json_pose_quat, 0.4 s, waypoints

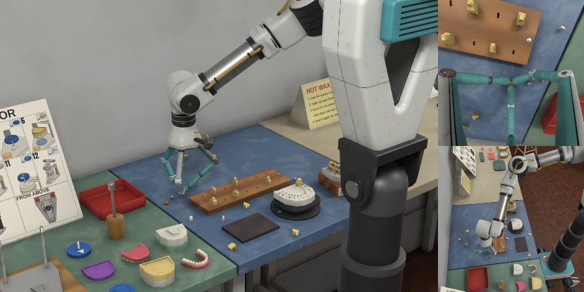R 605 32 -4, 0 -1 -100, 29 96 0, 6, tips 0 -9 167, 8 4 167, -9 5 167. Base. Camera -753 878 869, 74 -52 -42, -58 -82 -1
{"arm": {"position": [0.605, 0.032, -0.004], "rotation": [0.001, 0.144, 0.990, -0.002], "gripper": 0.006, "thumb": [0.000, -0.009, 0.167], "index": [0.008, 0.004, 0.167], "middle": [-0.009, 0.005, 0.167]}, "base": [0.000, 0.000, 0.000]}

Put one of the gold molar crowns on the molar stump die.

{"arm": {"position": [0.518, 0.023, 0.026], "rotation": [-0.001, 0.000, 1.000, -0.003], "gripper": 0.000, "thumb": [0.000, -0.008, 0.166], "index": [0.005, 0.003, 0.166], "middle": [-0.006, 0.003, 0.166]}}
